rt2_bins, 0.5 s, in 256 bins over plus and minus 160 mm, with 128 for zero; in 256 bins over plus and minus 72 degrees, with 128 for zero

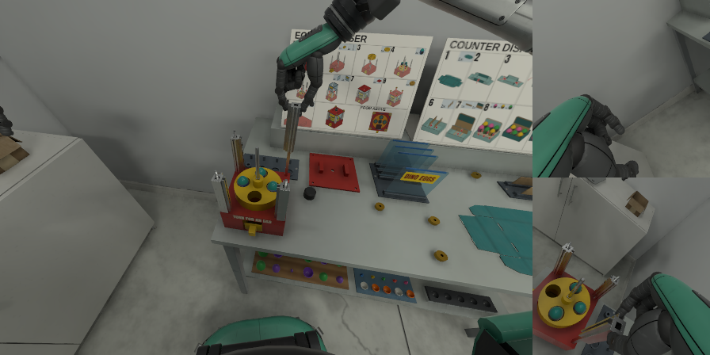R 505 -109 1098, -3 -1 -100, 28 96 -2, 10, tips 15 28 124, 15 63 125, 6 45 63, -10 43 56, -22 42 51. L 454 440 1087, 0 -1 -100, -97 25 0, 24, tips 15 -20 124, 15 -74 125, 6 -44 74, -10 -40 66, -22 -39 60. Base. Head -6 41. Camera 136 -9 1295, 66 -8 -75, -11 -99 1

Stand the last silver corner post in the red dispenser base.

0 128 128 67 128 128 128 255 128 128 128 128 128 128 128 128 128 128 128 128 128 128 128 128 128 128 128 128 128 191 128 128 128 128 128 128 128 128 128 128 128 128 128 128 128 128 128 128 128 128
